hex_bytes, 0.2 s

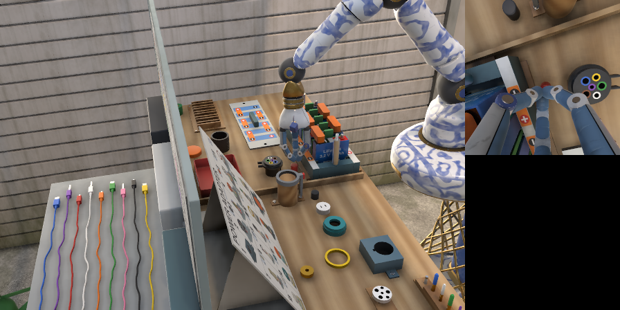R 145 786 1194, 3 97 -23, -80 17 57, 0, tips 0 -7 147, 7 4 147, -6 4 148. Base. Camera 838, -3 54 84, 100 5 0

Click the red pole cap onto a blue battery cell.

7F580A85E8368197E6FFF800800800800800800800800800800800800
